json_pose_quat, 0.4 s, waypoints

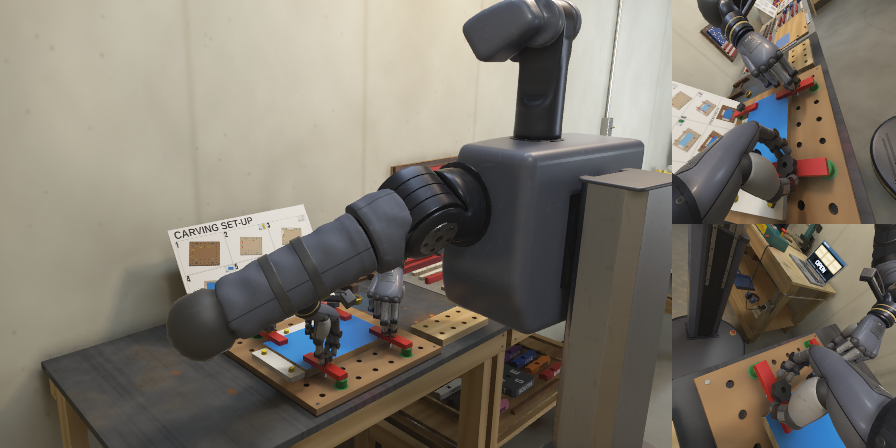R 414 -28 53, 1 1 -100, -63 77 0, 36, tips 16 21 124, 24 72 126, 6 72 125, -10 40 64, -21 40 56. L 388 172 54, -1 0 -100, -53 85 1, 30, tips 15 -25 125, 24 -69 125, 6 -69 126, -10 -40 66, -21 -39 59. Base. Camera -507 762 628, 79 -55 -26, -57 -82 0
{"right": {"position": [0.414, -0.028, 0.053], "rotation": [0.004, -0.335, 0.942, 0.002], "gripper": 0.036, "thumb": [0.016, 0.021, 0.124], "index": [0.024, 0.072, 0.126], "middle": [0.006, 0.072, 0.125], "ring": [-0.010, 0.040, 0.064], "little": [-0.021, 0.040, 0.056]}, "left": {"position": [0.388, 0.172, 0.054], "rotation": [0.004, 0.274, -0.962, -0.003], "gripper": 0.030, "thumb": [0.015, -0.025, 0.125], "index": [0.024, -0.069, 0.125], "middle": [0.006, -0.069, 0.126], "ring": [-0.010, -0.040, 0.066], "little": [-0.021, -0.039, 0.059]}, "base": [0.000, 0.000, 0.000]}

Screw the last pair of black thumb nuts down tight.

{"right": {"position": [0.413, -0.028, 0.053], "rotation": [0.003, -0.665, 0.747, 0.000], "gripper": 0.028, "thumb": [0.015, 0.025, 0.124], "index": [0.024, 0.066, 0.125], "middle": [0.006, 0.068, 0.125], "ring": [-0.010, 0.040, 0.065], "little": [-0.021, 0.039, 0.059]}, "left": {"position": [0.389, 0.172, 0.053], "rotation": [0.000, 0.479, -0.878, -0.002], "gripper": 0.013, "thumb": [0.016, -0.029, 0.124], "index": [0.024, -0.064, 0.125], "middle": [0.006, -0.066, 0.125], "little": [-0.021, -0.039, 0.060]}}
